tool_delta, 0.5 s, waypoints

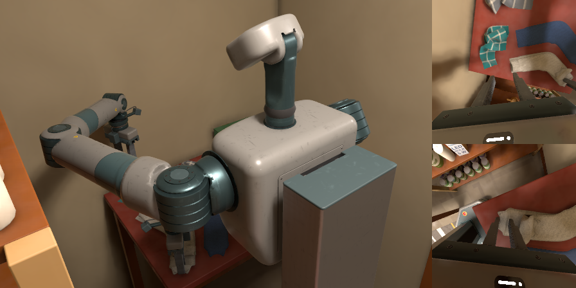R -185 965 877, 0 100 0, -6 0 100, 26. L -388 769 1200, 0 100 0, 83 0 -56, 52. Base. Camera 980, -4 50 86, 100 7 0

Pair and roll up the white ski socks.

R500508500500501500484 L500500500 B500500500
